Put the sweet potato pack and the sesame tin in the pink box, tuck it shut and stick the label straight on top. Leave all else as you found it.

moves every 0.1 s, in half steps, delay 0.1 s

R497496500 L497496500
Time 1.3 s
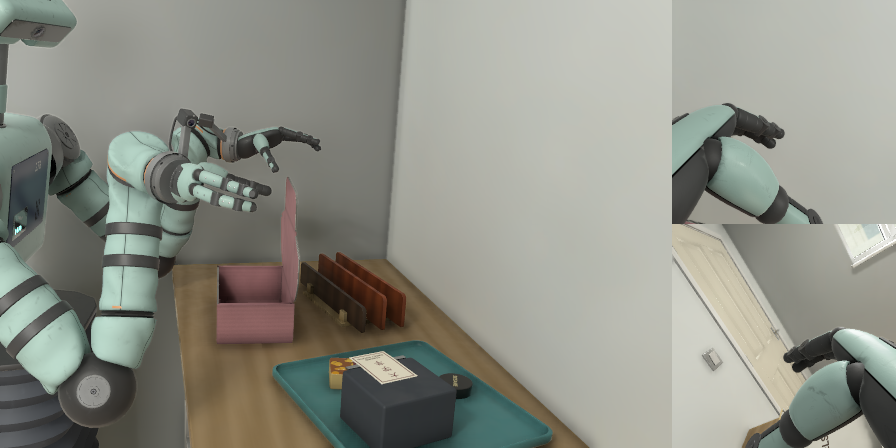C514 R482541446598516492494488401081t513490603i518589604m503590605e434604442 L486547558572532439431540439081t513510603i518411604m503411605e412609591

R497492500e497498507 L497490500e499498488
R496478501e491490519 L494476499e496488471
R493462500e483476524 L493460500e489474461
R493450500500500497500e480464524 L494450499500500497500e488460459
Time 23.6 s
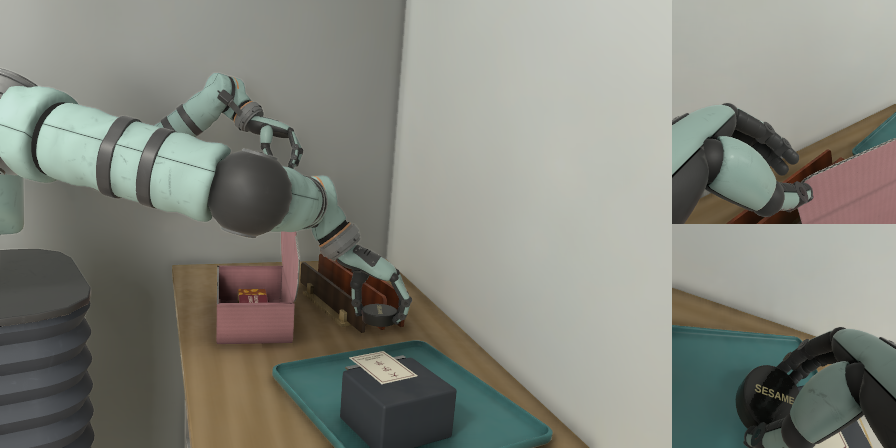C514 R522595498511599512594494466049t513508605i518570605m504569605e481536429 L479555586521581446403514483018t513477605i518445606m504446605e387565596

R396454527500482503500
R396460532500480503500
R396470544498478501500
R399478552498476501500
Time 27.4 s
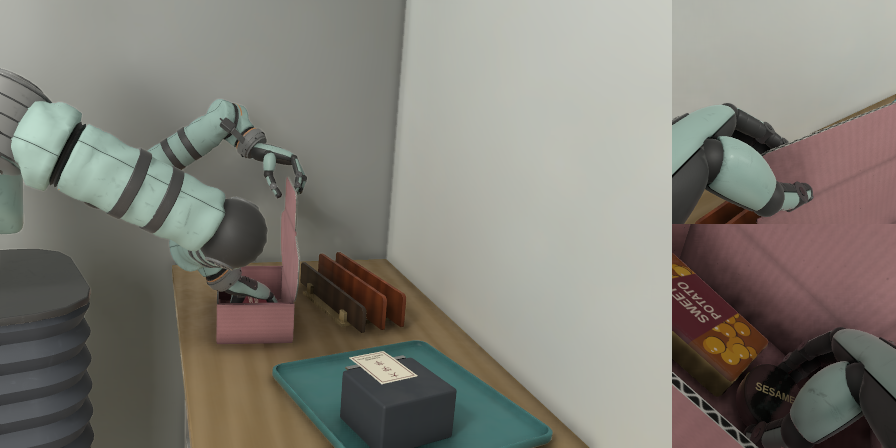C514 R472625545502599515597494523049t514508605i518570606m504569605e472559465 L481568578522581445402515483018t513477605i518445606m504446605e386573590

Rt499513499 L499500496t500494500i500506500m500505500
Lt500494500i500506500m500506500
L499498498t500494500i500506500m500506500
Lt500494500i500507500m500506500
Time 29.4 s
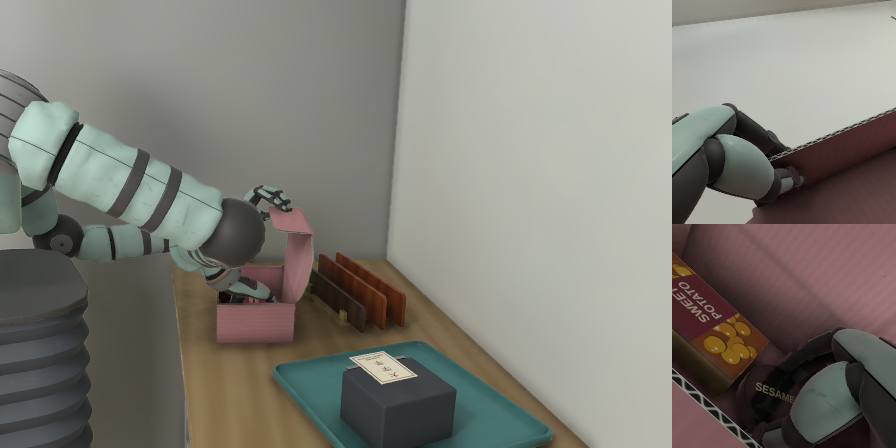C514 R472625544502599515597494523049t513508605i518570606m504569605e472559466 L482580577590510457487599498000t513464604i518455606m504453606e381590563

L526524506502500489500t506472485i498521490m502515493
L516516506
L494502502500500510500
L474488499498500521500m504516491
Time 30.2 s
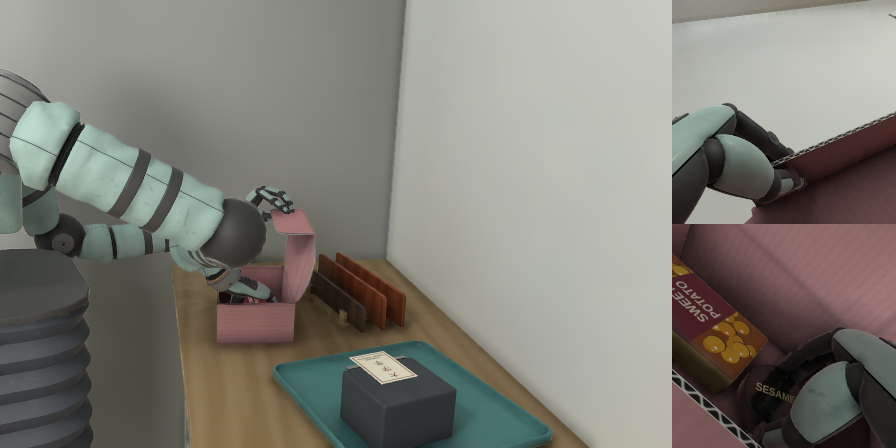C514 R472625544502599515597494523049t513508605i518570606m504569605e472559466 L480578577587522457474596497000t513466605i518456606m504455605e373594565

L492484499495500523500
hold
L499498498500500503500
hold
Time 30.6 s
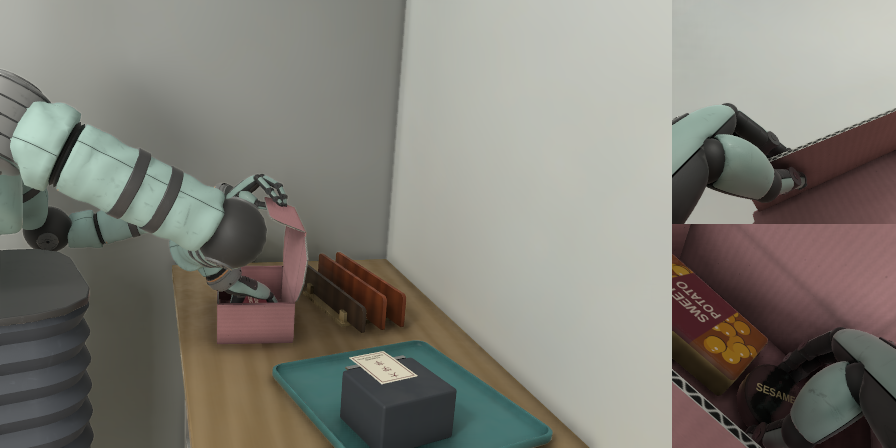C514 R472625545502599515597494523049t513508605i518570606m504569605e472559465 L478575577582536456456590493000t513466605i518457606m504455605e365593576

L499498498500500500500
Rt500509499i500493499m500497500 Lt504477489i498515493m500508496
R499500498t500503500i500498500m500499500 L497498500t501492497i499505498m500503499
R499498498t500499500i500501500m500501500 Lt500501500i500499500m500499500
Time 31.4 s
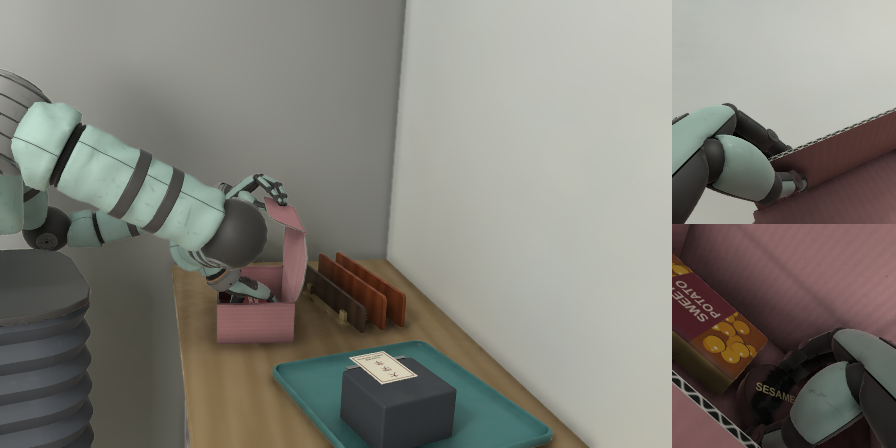C514 R472625545502599515597494523053t513506605i518573606m504571605e472559465 L478575577582537456456589493003t513468605i518453606m505452606e364593576

R496480498t500491500i500507500m500508500 L499496498t500509499i500488498m500489499
R496462498t500494500 L497496500i499489498m499490499
R490440497e515472497 L488492504t499505500i499495500m499495500
R484422492e517464496 L475486510i500500501m499500501
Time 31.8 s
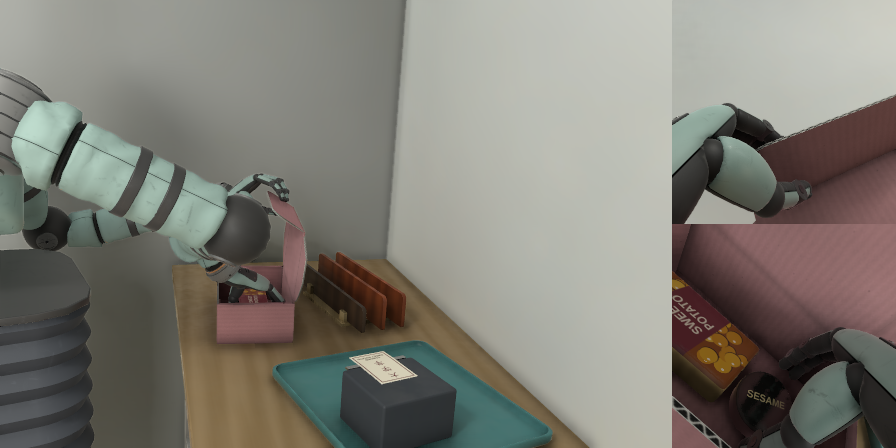C514 R471617544502599515597494523068t513499605i518579606m504579605e474555465 L477574578582537456456589492021t513476604i518442604m504443605e363593577

R479420478e518466484 L464480518
R479428463e520470476 L457478526
R484446453e518476467 L457482533i500501500m500501500
R490464451 L465486540
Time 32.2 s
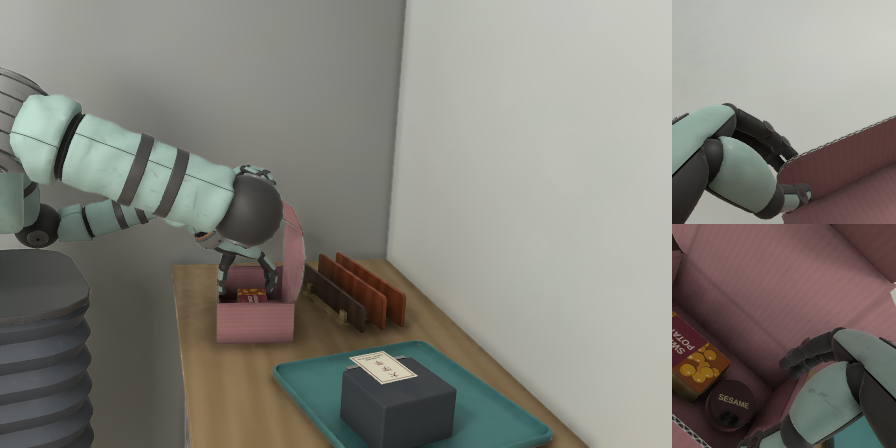C514 R467603539502599516597494523068t513499605i518580606m504579605e477550462 L469571582582537456456589492021t512477604i518444606m503444606e358592580

R495480469 L475490540
L484494536
L491496521
hold
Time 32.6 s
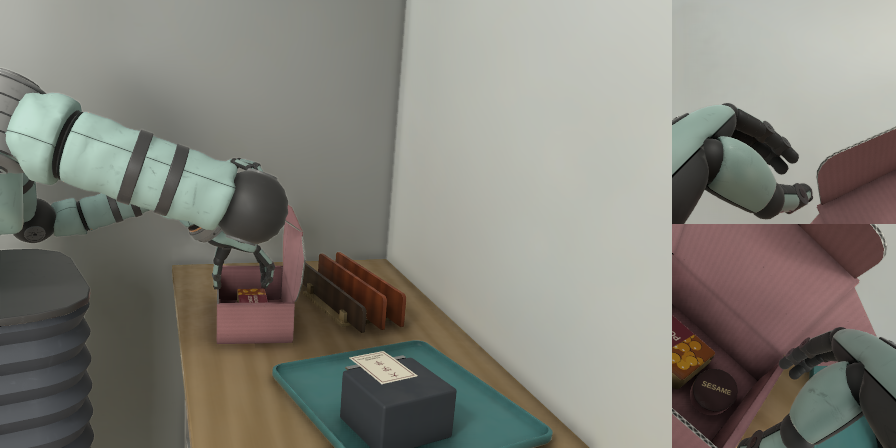C514 R466600533502599515597494523068t513499605i518580606m504579605e479547457 L464569591582537456456589493020t512477604i518444605m503444606e354591584

L497498500
R498498497
hold
hold
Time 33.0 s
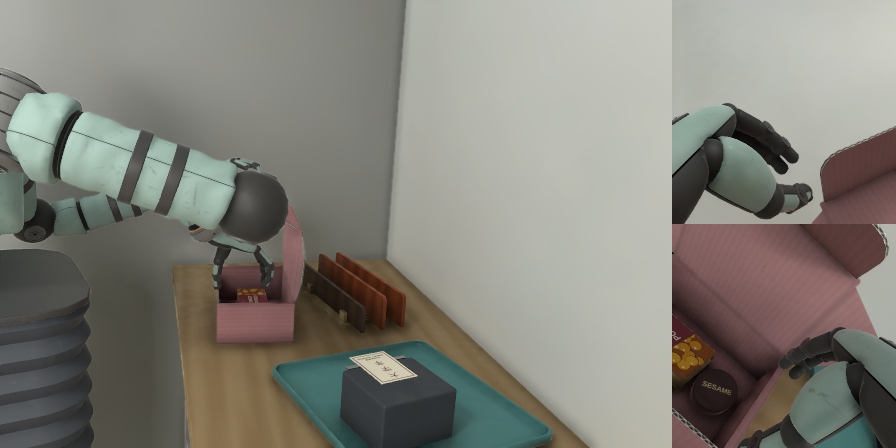C514 R466600533502599515597494523068t513499605i518580606m504579605e479548457 L464570591582537456456589493020t512477604i518444605m503444605e353591584

Le507504490
L500496497e519512472
Le530518456
Le536518450
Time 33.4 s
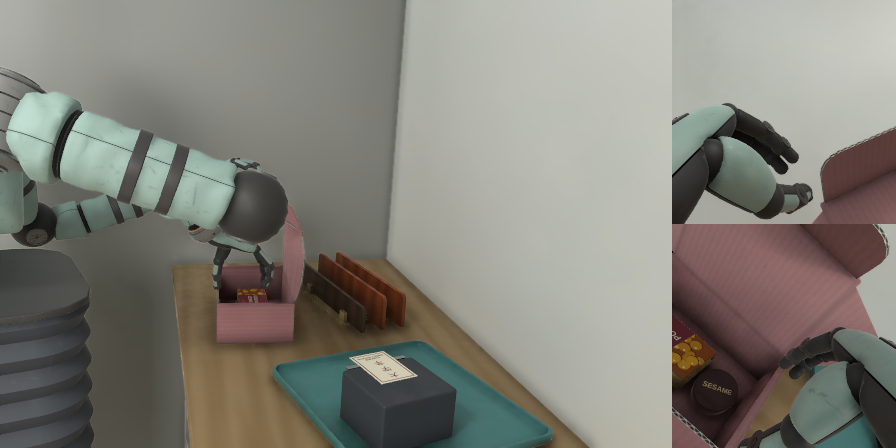C514 R466600534502599515597494523068t513499605i518580606m504579605e479548457 L464570591582537456456589493020t512477604i518444605m503444605e355592581

Le528512460
hold
hold
R508476477510504503500t500501500m500499500 L503498510493498515500i500501500m500501500
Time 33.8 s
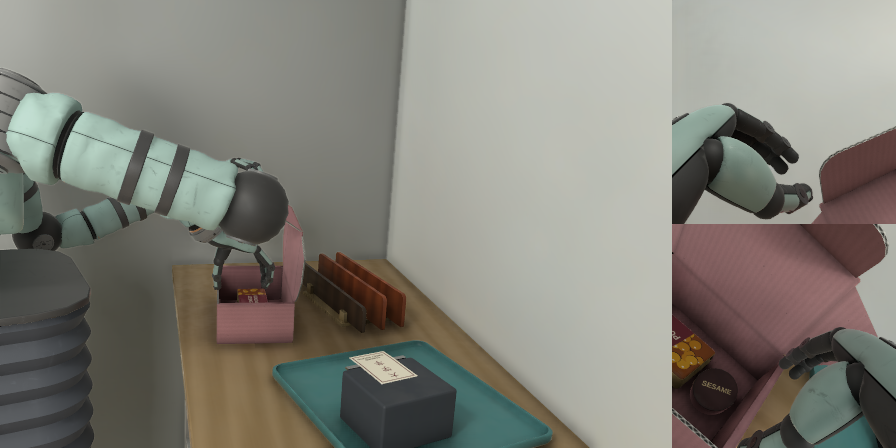C514 R466600533502599515597494523068t513499605i518580606m504579605e479548457 L464570591582537456456589493020t512477604i518444605m503444605e360595573

R522454452522510504500t500506500i500494500m500493500 L509500523484496533500t500497499i500503499m500502499
R536440437532516504500t500512500i500489500m500488500 L517500527480494544500t501492499i500506499m500503499
R550432433541520505500t500511500i500489500m500488500 L524502530475492552500t500499500i500501500m500501500e503454577
R566438444547522508500t500511500i500489500m500488500 L528508532474492557500i500498501m500499501e514444576
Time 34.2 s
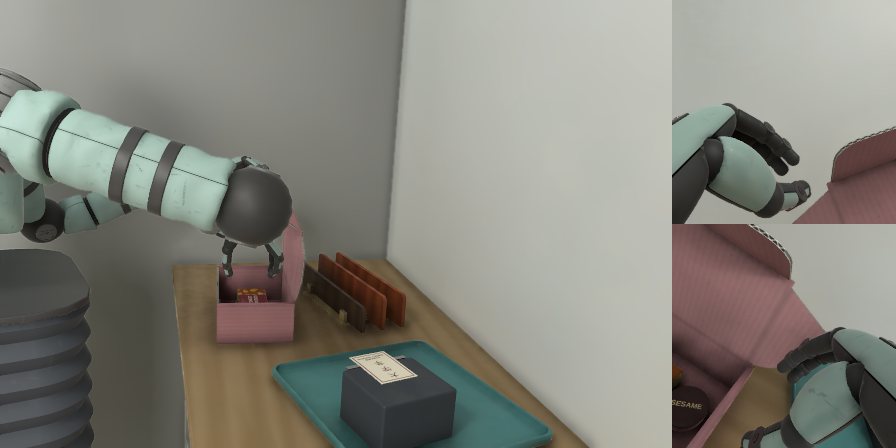C514 R474587522501593538599494511049t513508605i518570606m504569605e481542435 L468571597569554452431569478012t513472604i518448605m504447605e359588587

R575454467552524507500t500510500i500488500m500488500 L529512534473492559500e528436571
R573474492546522506500t500510500i500488500m500489500e474530435 L530516532471492560500m500499500e540434560
R563492512537518503500t500510500i500494500m500495500e472562468 L532522528473490559500
R542508522526512501500t500500499m500499500e477566499 L531524520478490552500
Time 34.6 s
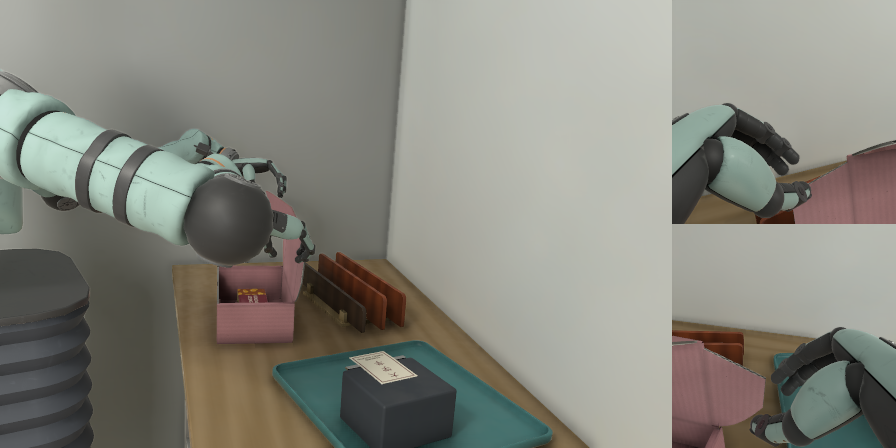C514 R489581520504577564600499495027t513518605i518558606m504557605e477543421 L473575603547567443412531465017t513475604i518445606m503445605e364577598

R521518527514508500500t500503499i499495499m500498500e483560514 L526524509483494542500
R507520524t500502500i500497500e488548521 L519526496487496526500
R501514519t500502500m500499500e491534519 L514524485493498515500
R499508508500500500500t500506499i500496499m500498499e495520511 L509520479
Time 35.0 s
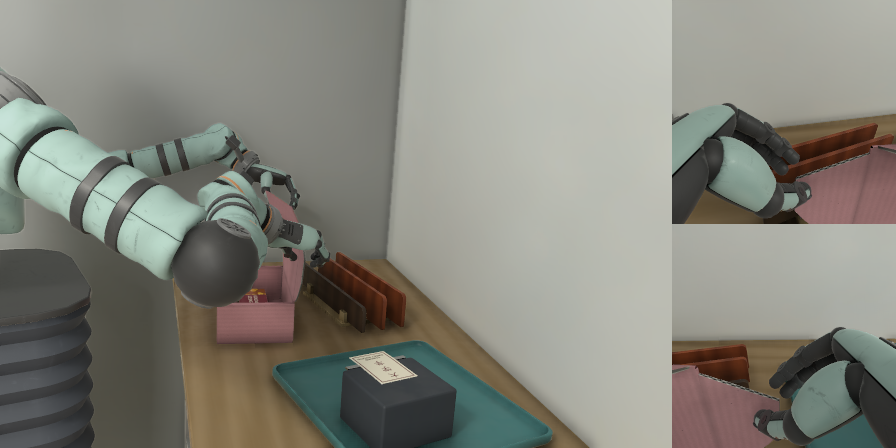C514 R494585525507571570600500490021t513521604i518554605m504555605e473555422 L479582604530570436409502459018t512475604i518445606m503445605e374568602

Rt499500500i500499500m499500500 L506514481
Rt500504499i500497499m500498499 L502506489
R497496500t500500501i500502501m500500501
Ri500502500
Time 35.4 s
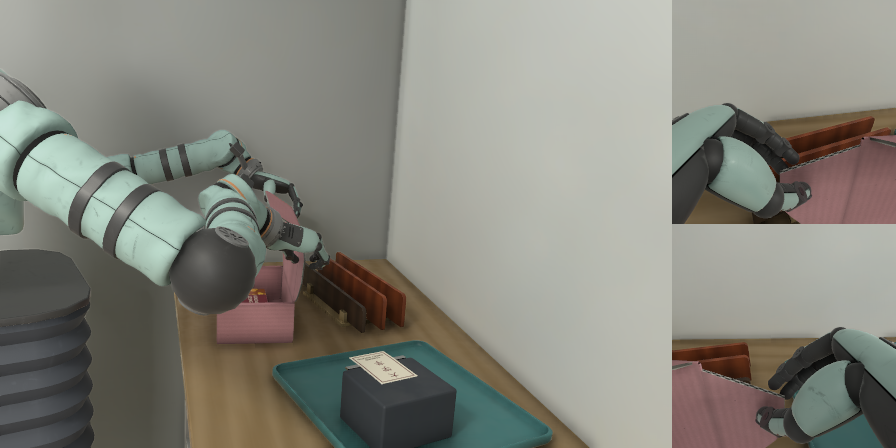C514 R494586526507571570600500490016t513524604i518552605m503554605e473557423 L480585601529571436409500459018t512475604i518445606m503445605e376569601

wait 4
L497496500
hold
hold
R498498501t500504499i500498500m500496499 L497498495500498500500t500498501i500504500m500503500
R497500502t500506499i500496500m500494499 L495500493t500496501i500507500m500505500
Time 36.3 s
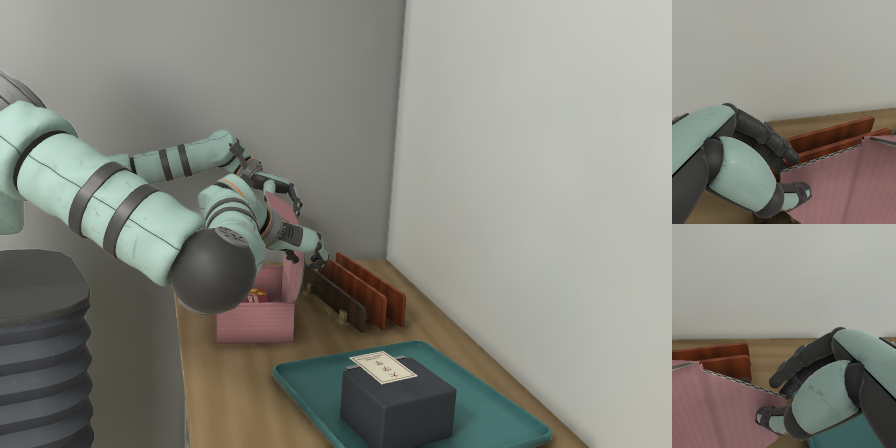C514 R494586526507571570600500490018t513524605i518555605m503555606e473557423 L480585602530571436409500459018t512475604i518445606m503445605e376569601

Rt500506500i500496500m500494500 Lt500496500m500505500
Ri500495500m500495500 Lt500494500i500507500m500505500
Rt500503500i500495500m500495500 Lt500494500i500507500m500505500
Rt500504500i500495500m500495500 Lt500495500i500506499m500505500
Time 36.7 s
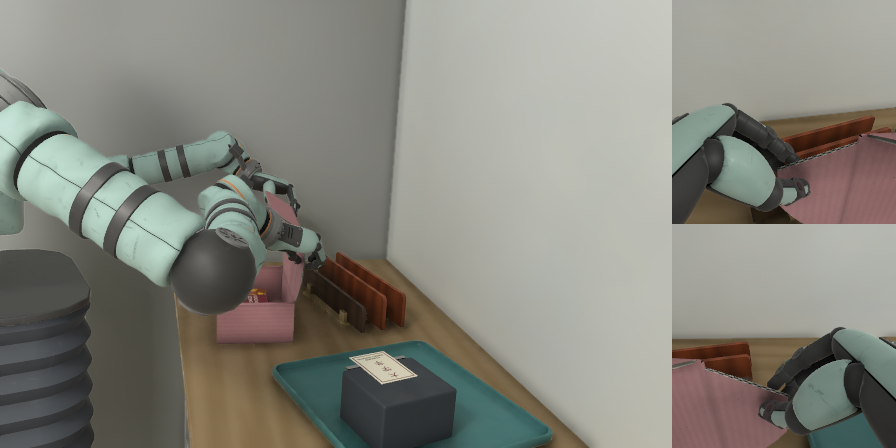C514 R493586527507571570600500490006t513530605i518550605m503548605e473558424 L480586601530571436409500458006t513470605i518453606m503451605e375569601

Rt500505500i500495500m500495500 Lt500494500m500506500
R500496500500498500500t500499500i500495500m500500499 L496496498t500496498i499504498m500501499
R508496504500492500500t500504498i500498499m500498498 L484496499500492500500t501488495i499509497m500503498
R518498512500484500500t501512495i499494497m500495497 L474498499500484500500t503481491i498513494m500505496
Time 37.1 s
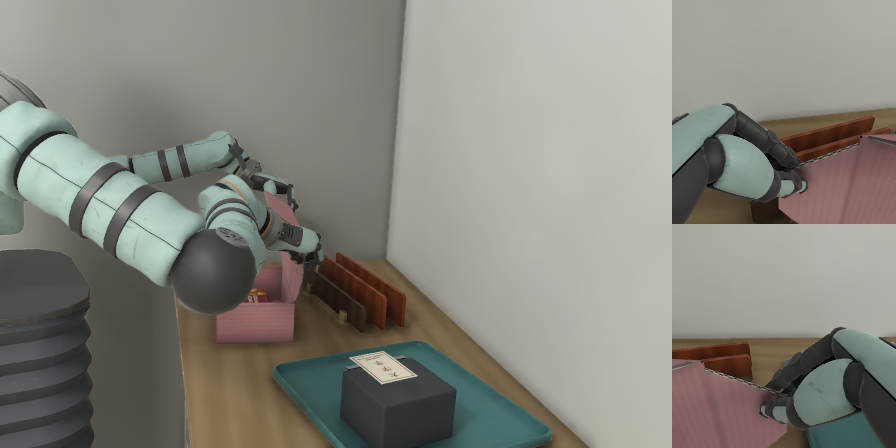C514 R494586527506571570600500491002t513531605i518545606m503545606e473558424 L480586601530571436409500458000t512468605i518456606m503454606e375569601

R524498517500478500500t502520492i499491495m501493497 L467498502500480500500t503479491i499515494m500506497
R526496519500476500500t503520492i499490495m501492497 L461496501500476500500i500515493
R520496518502482499500 L459498497500472500500
R509496513502490499500m500492496 L460498492500470500500
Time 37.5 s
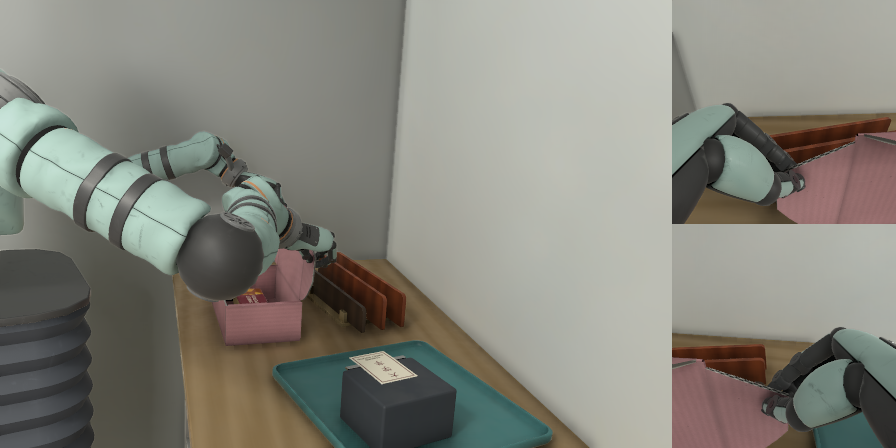C514 R498586530495571570600500506000t513533604i518543604m504545605e475553424 L473585601540571441417500444000t512466604i514457605m503455605e366573602

R488496504500508500500 L461498483500468500500
R468496496500526500500e493526517 L463498475500464500500
R457496494502534499500e484548529 L465498468500462500500
R450498499502538499500e466582542 L469500463499462498500
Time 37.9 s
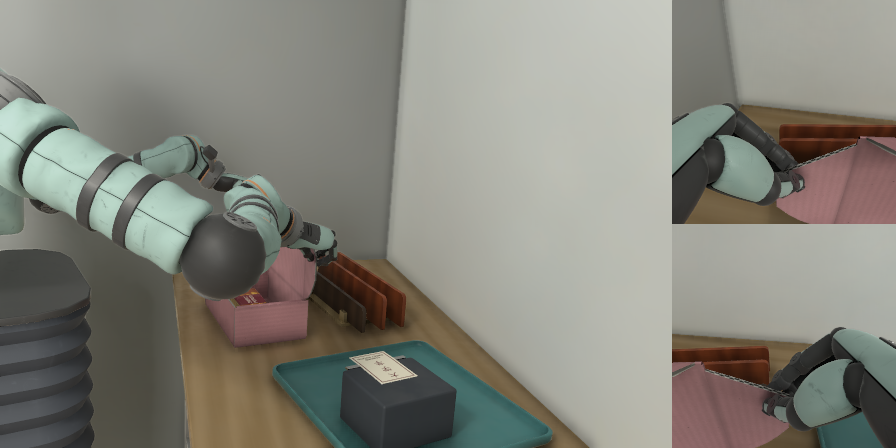C514 R496586531502571571600500498000t512534604i518543604m503546606e474558427 L464585598555571456437501422000t511466604i515457605m503454605e355582595

R451498508502540499500e445608561 L475502459499462498500
R453500514503540498500e426614575 L482502457500462497500
R458502517504540495500e410608584 L489504456500462497500t503482492i501517493
R461502521504540495500i499488494e402592589 L493506456499462496500
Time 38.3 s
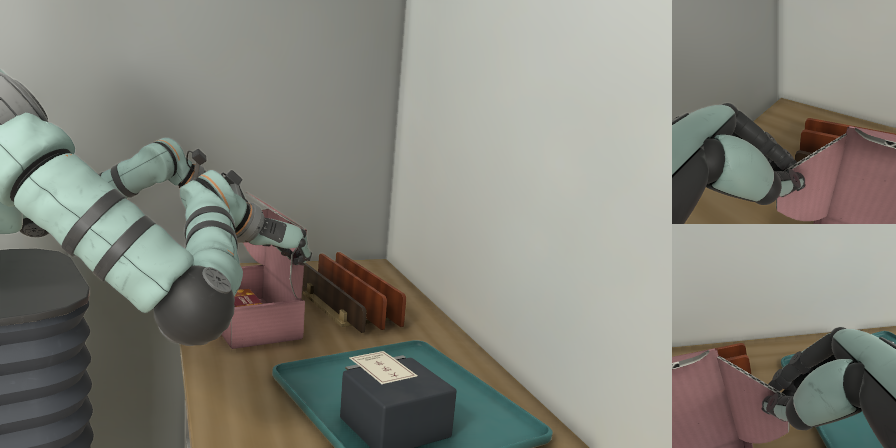C514 R488586532520570569596499472000t513534604i518545605m503544605e464575437 L460585592566570472459502409000t512466604i515456606m503456604e355590585

R465504523504538495500e403568588 L498506455501464494500
R467504523504536495500t500518492m500496498e413546579 L502506457501468494500t499481491i498516493m501502499e522520438
R471506518505528494500e436526555 L499506461503476493500e510508469
R474510511506518491500i498489495m500497499e454518528 L497510468504484492500e494506482
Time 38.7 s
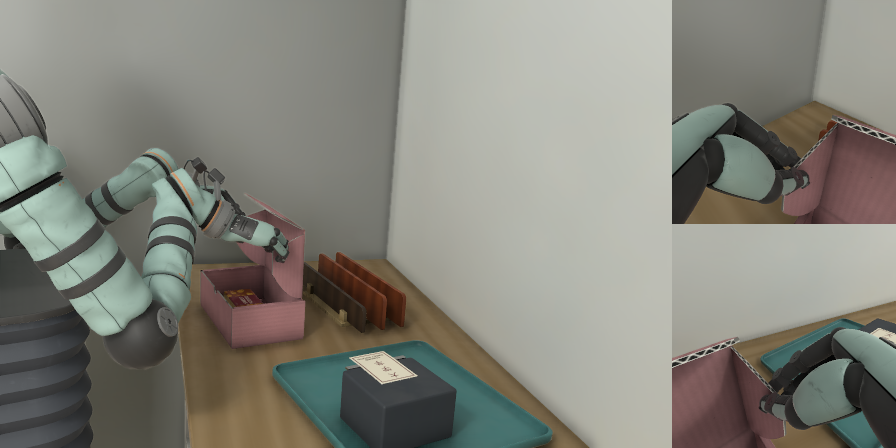C514 R481586536542567561584497446000t515533604i518545605m504542604e443591455 L458586585574566492487503401000t516466604i519455606m503458603e359597569

R478514503506508488500e469514505 L491514477503494490500e480508485
R478518496506502488500e480512485 L486520483505500489500e466510490
R478522493506498488500t499518492i500486495e484512474 L484524484506504488500t497481491i500518492m500501499
R480526492507496485500e484512467 L485526486507506485500
